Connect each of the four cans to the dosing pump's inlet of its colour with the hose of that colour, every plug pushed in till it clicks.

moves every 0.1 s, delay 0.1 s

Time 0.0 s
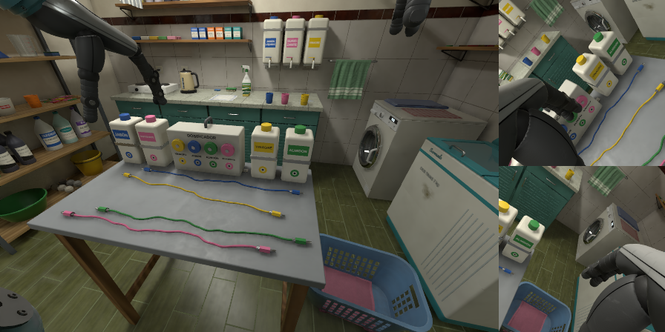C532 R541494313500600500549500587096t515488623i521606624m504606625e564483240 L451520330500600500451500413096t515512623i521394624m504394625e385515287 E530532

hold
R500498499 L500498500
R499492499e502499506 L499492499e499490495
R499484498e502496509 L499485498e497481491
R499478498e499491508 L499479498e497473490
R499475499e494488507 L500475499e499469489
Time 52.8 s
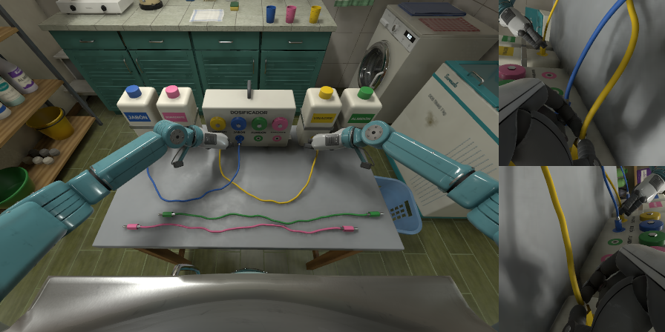C556 R560635366500580560400500500002t519534605i519558606m506544566e611576277 L474634366500580560400501500003t519466606i519441607m507455567e409586282 E500556

R505487487500506500500t497488501i498512501m500500506 L494488486500493500500t497512500m500500505
R510484477501512499500t499494500i499504500m500500504 L490484475501487500500t499506500i499496500m500499503
R514485469501517500500t500499500e527488470 L486484469502482500500t500501500
R514489467502520500500e520501462 L484489468502478501500i500501500
R517492467502523500500e512512457 L482493467502475501500
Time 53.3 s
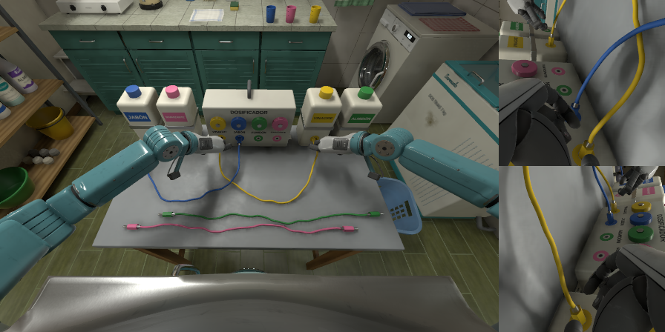C556 R565628356512579560402500519022t517521607i517572607m506543574e620570268 L469628355488579561402500480022t516479607i517427608m507456574e402588273 E500556

R523495464502527499500e508515454 L478496464502471501500
R527498460503530499500 L474499460503469501500
R528500459503532498500 L473500458503467502500
R528501460503532498500 L473501457502467502500
R527503460502532498500 L473503457502467503500
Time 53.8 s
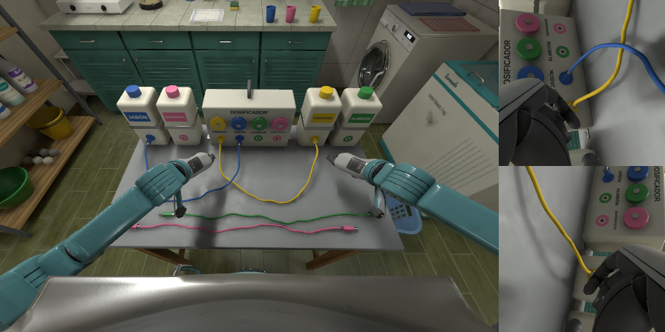C556 R579626335542576550424500565021t517522607i517572607m506543574e625577245 L455626334456576548426501432021t517478607i517428608m507456574e404600251 E500556

R527505459502532497500 L473505458501467503500
R527510458501532497500 L474510458501467503500
R525515459501531497500 L476515460501467504500e523510470
R523520462500530497500 L478519462500468504500
R519521468500527497500 L482520468499473503500
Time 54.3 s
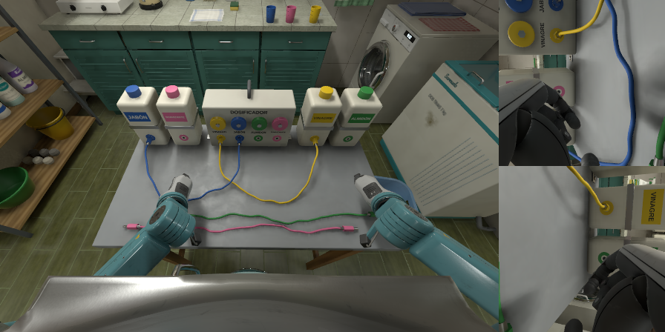C556 R594630313565573522470499595021t517522607i517572607m506543574e619585226 L440630311433572517477502403021t517478607i517428608m507456574e414608232 E500556

R513518477499519497500 L488517477499480503500
R507512487499511498500 L493512486499488502500
R503506494499505499500 L497506494
L499502498500499500500
L500500500
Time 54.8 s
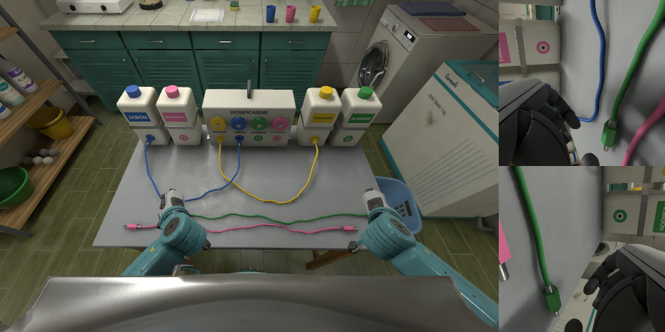C556 R599636304571571504494500600021t517522607i517572607m506543574e611592219 L435636301429571499503501400021t517478607i517428608m507456574e421609225 E500556

R500501501500500500500
hold
R500500500
R500502500t500503500i500496500 L500503501t501496499i501505500
R500508501t500505499i500496499m500500499 L500508501
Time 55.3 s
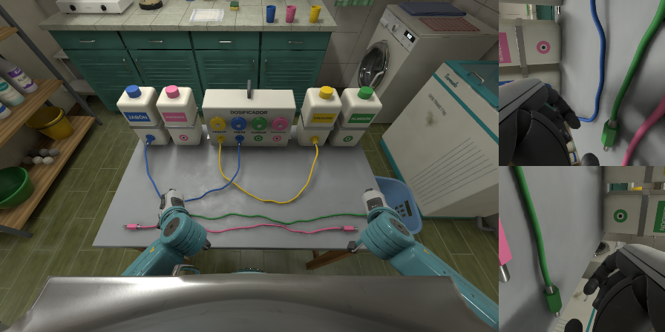C556 R599636304571571504494500600021t517522607i517572607m506543574e610592219 L435636301429571499503501400021t517478607i517428608m507456574e421609225 E500556

R500514501t500501500i500499500m499500500e499502502 L500514502
R500518501t500503499i500497499 L500518501t500499500i500501500
R501517500t501509497i502491497m500500498 L500517501t500496499i501506498m500500498
R500512500t500499500i500500501m500500501 L500512500t500499500i500501500m499500500
R500507500t500498501i499502501 L500507500t500498499i500504499m500500499
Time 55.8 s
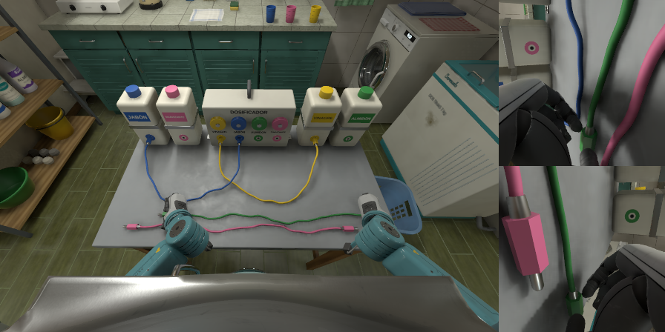C556 R600644304571571504494500600010t517529605i518565606m506543573e609593220 L435644302429571499503501400012t517473606i518435607m507456574e421609224 E500556

R500503500 Lt500501501i499497501m500500501
hold
hold
Rt501504500i501496500 Lt501496501i500505501
Ri501495500 Li500505500
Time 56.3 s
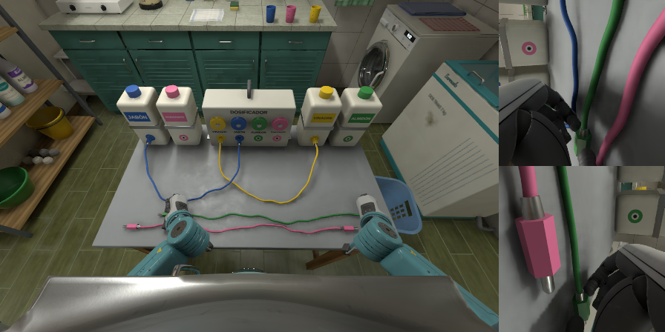C556 R600645304571571504494500600015t517526606i517569607m506543575e609594220 L435645302429571499503501400013t516473606i517433608m506456574e421609224 E500556

Rt501504500 Li501505500
Ri500495500 Lt502496500i501506500
Rt500502500i500495500
Ri500495500 Li500505500
Rt501503500i501495500 Lt501499498i500503498
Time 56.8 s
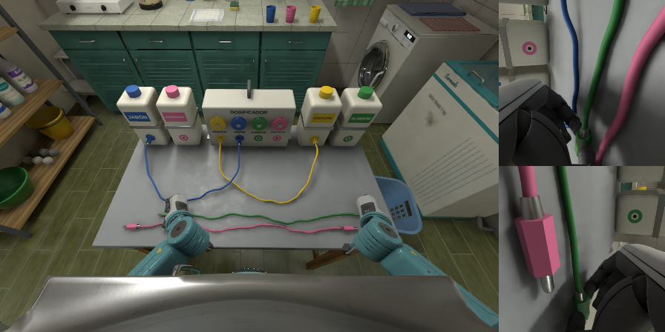C556 R600645304571571504494500600007t517530606i518562608m506543575e609594220 L435645302429571499503501400006t516470607i518441609m506456574e421609224 E500556

Ri501495500 Lt502491495i502509495m500500498
Rt500501499i500498499 Lt503484492i503515491m500500497
Rt501507496i501492495m500500497 Lt503482491i503517490m500500497
Rt502514492i503487491 Lt503482491i503517490m500500497
Rt501513494i502488493m500500497 Lt503482490m500500497
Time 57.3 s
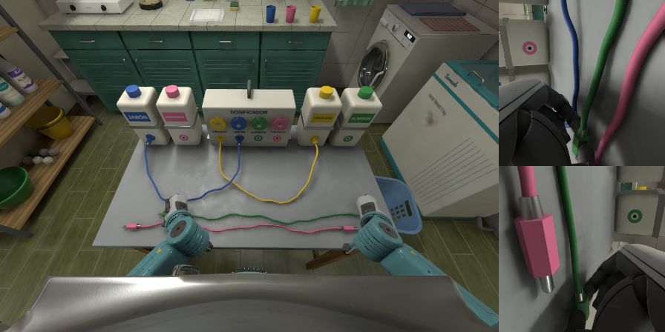C556 R600645304571571504494500600004t518532606i518559607m506543573e609594220 L435645302429571499503501400004t516468606i520443608m506456571e421609224 E500556

Rt501508497i501492496m500500497 Lm500500497
Rt501509496i499491496m501500497 Li503517489m500500497
Rt500506497i501494497m501500497
Ri501493497m500500497 Lt503482490m500500497
Rt501507496i501491495m500500497
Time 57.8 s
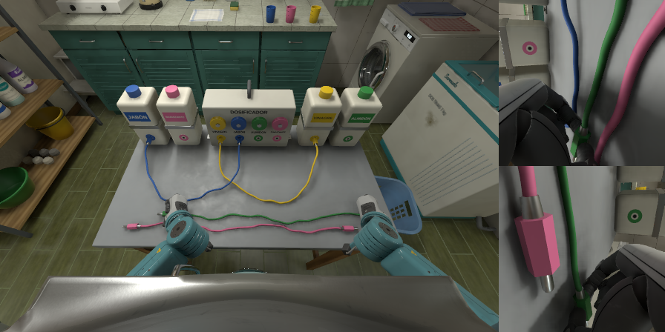C556 R600645304571571504494500600002t518534605i519559607m507543569e609594220 L435645302429571499502501400002t517467606i519443608m506456567e421609224 E500556

Rt501504498i501494497m500500497
Rt501505497i501493496m500500497 Li503518489m500500497
Rt500507496i501491495m500500497
Rt501509495i502489494m500501498
Rt501511494i502488493
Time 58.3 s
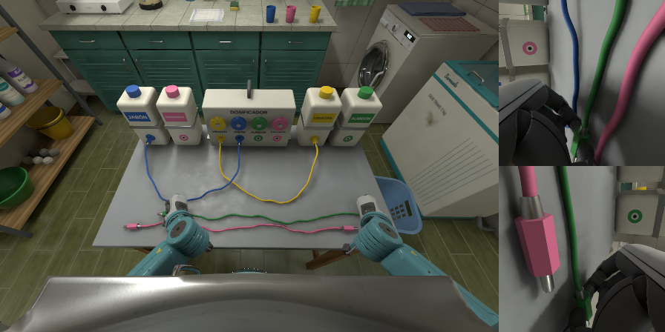C556 R600645304570571504494500600002t518534605i518559607m506544564e609594220 L435645302429571499502501400002t517467606i519443608m507456563e421609224 E500556

Rt501508496i502491495m500501499
Rt500506497i501492496m500501499
Rt500505498i501494497
Rt500506497i501492496
Rt501508496i502490495
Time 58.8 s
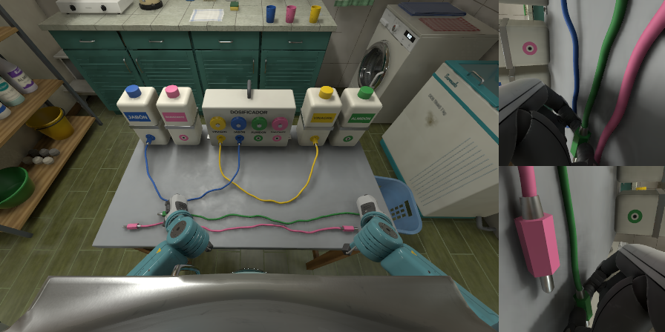C556 R600645304570571504494500600003t518534605i519559607m506545563e609594220 L435645302430571499502501400002t517467606i519443608m507456563e421609224 E500556

Rt500505497i501493496
Rt500504498i501494497
hold
hold
hold
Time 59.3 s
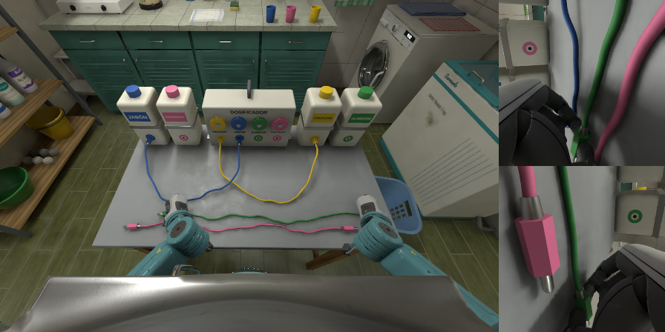C556 R600645304571571504494500600003t518534605i519559607m506545562e609594220 L435645302429571499502501400002t517467606i519443608m507456563e421609224 E500556

hold
hold
R501491505t500505497i501493496 L502491505t503479487i504520486m500499500
R503481511499498501500t500507496i501491495 L507481511499501500500t504475484i505524482
R505476518497491504500t500508496i501490495 L514473523499507499500t504476485i505523483e505503523
R507478522494482506500t501510495i502488494 L521472532498514497500t503480488i504520486m500499499e502501530
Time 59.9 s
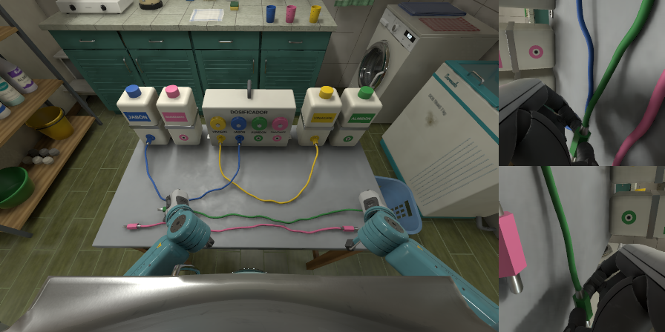C556 R600640307569572505492501600003t518534606i518559607m506545562e610593221 L437639305430571500501500400002t517466606i519443609m507455563e423610226 E500556

R508484525492477507500 L525477537496521495500t502484491i503517489m500499498
R508489527491476507500t501513494i503486493 L528484538495526494500t502488494i503514492
R507493528490475507500t501516492i503484491 L530489537495528494500t502487493i503515491
R506495528490475506500t502518490i504482489 L533491535494528495500t502484491i503517489m500500501
R505497528490475505500t502521487i505480486 L538493530494529496500t502481489i504519487
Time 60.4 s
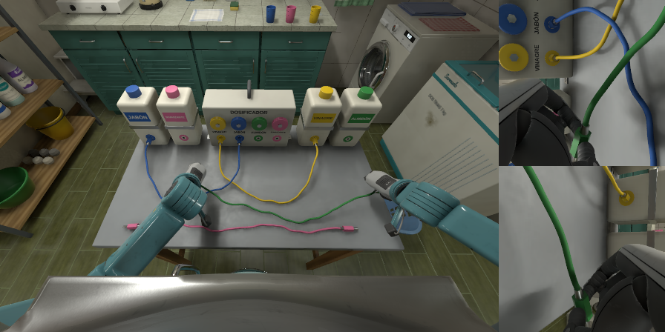C556 R603634320557580519455512588003t518534606i518558607m506545562e627574232 L450631324439577519464495407003t518466606i518443609m507454561e422610242 E500556

R502497529491475504500t502523485i505478484 L542494525494529496500t503479487i505521485
R497496530493474504500t502524484i505477483 L545495521495529496500t503477485i505523482
R492496529496473503500 L547495518496530496500t503475483i505525480
R488497528500473503500 L548495517498530497500
R485498527502473504500 L548496517500530497500
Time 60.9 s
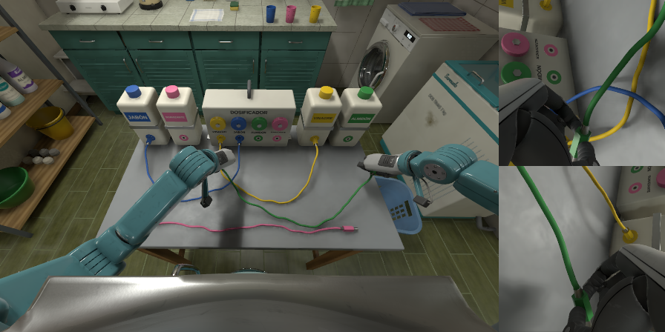C556 R602632337539586532417518552002t519535606i519558608m506545562e630565247 L476627339462583541418490443002t518466606i519443609m506454562e423606260 E500556

R486500527504473505500 L547498518501530496500
R488501527506473506500 L546500520501529495500
R490503528506473507500 L542506525501529495500
R493504529506474507500 L537512529501529495500
R495506528505477506500 L527517532501524496500
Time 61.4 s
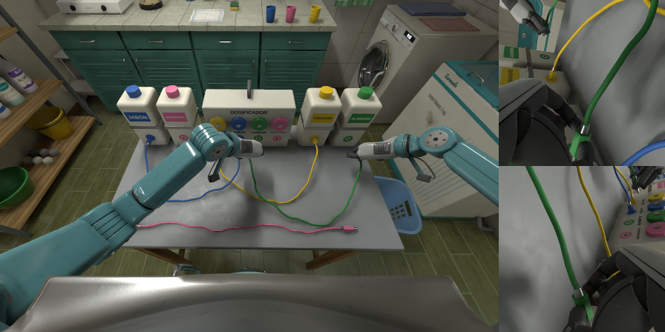C556 R595632351513586550401507513002t519535606i519558608m506545562e623573259 L498627349490584554401496487002t518466606i519443609m506454562e427598276 E500556

R497506525503482504500 L518519531500517497500
R498505520501489502500t502521486i505478483 L510516523500509498500
R499504514501496501500t501518489i504481487 L505511514
R500503507t500514492i503484490m500500499 L502506506t502477485i505524482
Rt499510495i502488493 Lt502480488i504521485m500500499
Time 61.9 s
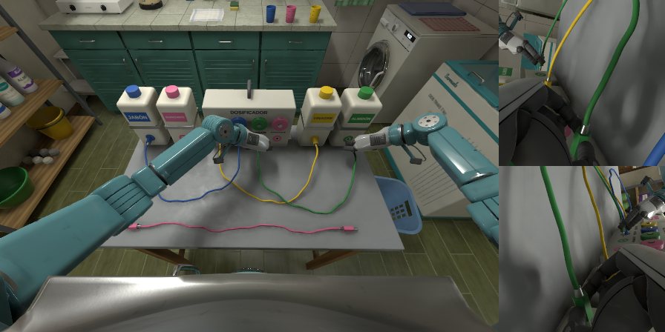C556 R592635364491583555401499486002t519535606i518558608m506545562e610577276 L508635363508583555401501514002t518465606i519443609m506454562e436590287 E500556

Lt501484491i503518488m500500498
Lt501488494i503514491m500500499
hold
Lt501488494m500500501
hold
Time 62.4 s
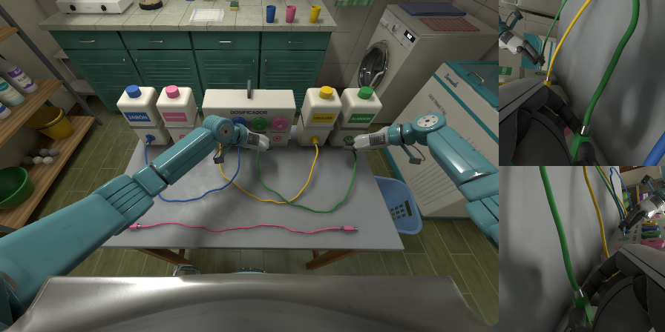C556 R592635364492583555401500486003t518534606i518558608m507545562e610577277 L508635363508583555401501514003t518466606i518443609m506454561e436589288 E500556

R500501502499500500500 L500501502
R500502504 L500502504499501500500
R500502505 L500501505
R500501504 L500500504
R500500504 L500500504
R500500504 L500500504
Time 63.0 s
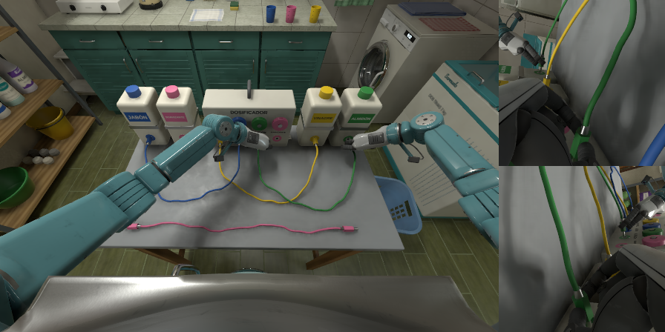C556 R592635365492584554401500486003t518534606i518558608m507545562e608577279 L508635365509584554401501515003t518466606i518443609m506454562e438588289 E500556

R500500504500499500500 L500500504
R500500504 L500500505500501500500
R500499505 L499499505
R500500505500499500500 L499500505
R500500507t500513493i503486491m500500501 L499500507500501500500t501485492i504516490m500501501
